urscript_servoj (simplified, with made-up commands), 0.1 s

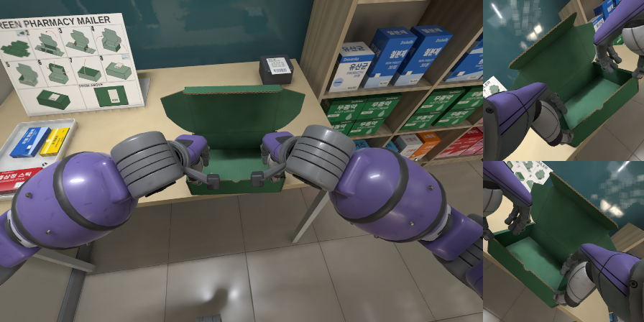R joints 54 35 -53 133 17 -93 54, 420 -69 131, 5 0 -100, 98 18 5, 34, tips 15 22 124, 21 71 125, 4 71 125, -13 71 121. L joints 53 40 -53 135 17 -93 59, 414 94 131, 6 0 -100, -99 11 -6, 33, tips 15 -23 124, 21 -71 125, 4 -71 125, -13 -72 121. Torso joints 467. Base. Head 0 54. Camera 142 0 545, 59 0 -81, 0 -100 0
right: servoj([0.9364, 0.6167, -0.9221, 2.3142, 0.2978, -1.6261, 0.9430])
right: rq_move(165)
right: set_thumb([0.015, 0.022, 0.124])
right: set_index([0.021, 0.071, 0.125])
right: set_middle([0.004, 0.071, 0.125])
right: set_ring([-0.013, 0.071, 0.121])
left: servoj([0.9317, 0.6985, -0.9327, 2.3622, 0.2936, -1.6300, 1.0251])
left: rq_move(166)
left: set_thumb([0.015, -0.023, 0.124])
left: set_index([0.021, -0.071, 0.125])
left: set_middle([0.004, -0.071, 0.125])
left: set_ring([-0.013, -0.072, 0.121])
set_torso([0.467])
set_base([0.000, 0.000, 0.0000])
set_head([-0.0029, 0.9433])

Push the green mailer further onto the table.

right: servoj([0.9212, 0.6186, -0.9316, 2.2995, 0.2789, -1.6014, 0.9434])
right: rq_move(166)
right: set_thumb([0.015, 0.023, 0.124])
right: set_ring([-0.013, 0.072, 0.122])
left: servoj([0.9150, 0.7026, -0.9413, 2.3477, 0.2745, -1.6034, 1.0259])
left: set_thumb([0.015, -0.022, 0.124])
set_head([-0.0011, 0.9430])
